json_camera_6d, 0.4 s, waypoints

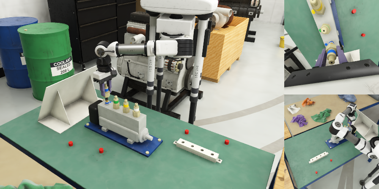R -182 -13 1218, -1 87 49, -62 38 -69, 32. Base. Camera 809, 1 -87 -48
{"arm": {"position": [-0.182, -0.013, 1.218], "rotation": [0.787, 0.307, -0.535, -0.617, 0.381, -0.689], "gripper": 0.032}, "base": [0.000, 0.000, 0.000]}

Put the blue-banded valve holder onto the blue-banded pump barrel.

{"arm": {"position": [-0.182, -0.004, 1.222], "rotation": [0.787, 0.307, -0.535, -0.617, 0.380, -0.689], "gripper": 0.000}, "base": [0.000, 0.000, 0.000]}
